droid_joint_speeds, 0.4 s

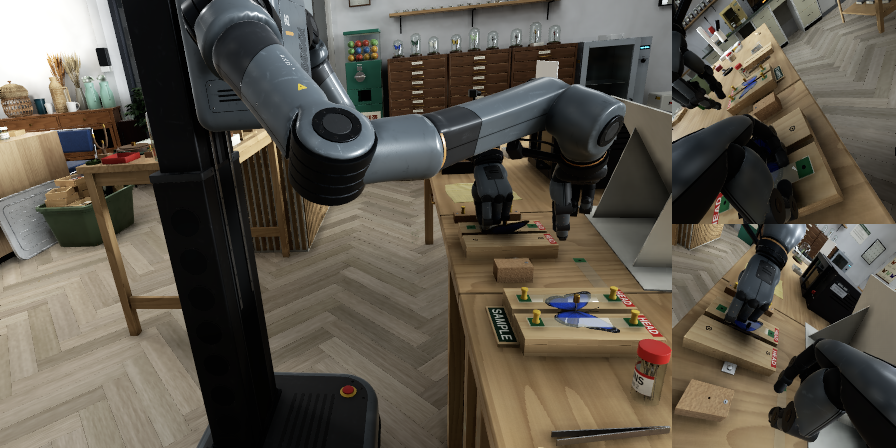R joints 32 45 -35 96 76 -65 -36, 584 -149 98, 1 0 -100, 33 94 0, 7, tips 17 29 123, 25 63 125, 6 44 74, -13 40 67. L joints 18 21 -33 100 53 -75 -40, 490 31 28, -4 1 -100, -16 99 1, 7, tips 17 -29 108, 25 -60 109, 6 -44 66, -13 -42 58. Torso joints 664. Base. Camera 323 -887 395, -16 92 -35, 99 13 -8

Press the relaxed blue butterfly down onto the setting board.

[0.00, 0.00, 0.00, 0.00, 0.00, 0.00, 0.00, 0.92, 0.000, 0.000, 0.000, 0.000, 0.000, 0.000, 0.000, 0.000, 0.000, 0.000, 0.000, 0.000, 0.00, 0.00, 0.02, 0.00, 0.01, -0.03, 0.05, 1.00, 0.000, 0.000, 0.000, 0.000, 0.000, 0.000, 0.000, 0.000, 0.000, 0.000, 0.000, 0.000, 0.000, 0.000, 0.000, 0.000]
